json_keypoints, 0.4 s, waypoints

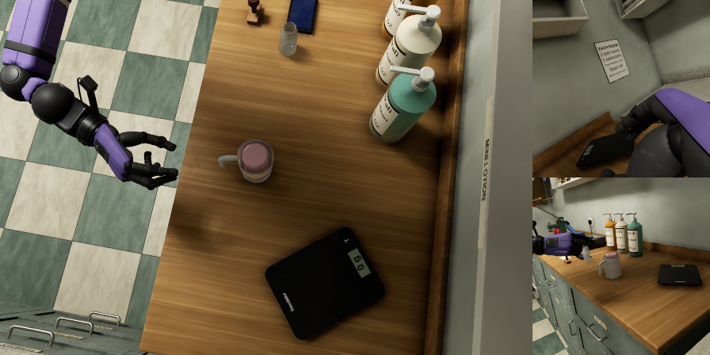R 268 -360 195, 90 20 -40, 32 -91 27, 44, tips 15 21 122, 21 80 123, 4 81 123, -9 26 80, -21 41 100. Base. Camera 490 -549 969, -4 23 -97, 98 18 0
{"arm": {"points": [160.9, -383.9, 242.4, 258.1, -330.8, 186.2, 278.8, -389.1, 203.7], "thumb": [14.8, 21.2, 122.0], "index": [21.2, 80.4, 123.3], "middle": [4.0, 80.6, 123.1], "ring": [-8.5, 25.8, 80.0], "little": [-20.5, 41.1, 99.7]}, "base": [0.0, 0.0, 0.000]}

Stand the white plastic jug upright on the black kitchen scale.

{"arm": {"points": [152.2, -338.2, 193.4, 262.5, -284.0, 175.3, 275.6, -347.2, 181.2], "thumb": [14.9, 21.3, 122.0], "index": [21.3, 80.4, 123.6], "middle": [4.0, 80.8, 123.9], "ring": [-8.5, 25.7, 78.3], "little": [-20.7, 41.7, 99.2]}}
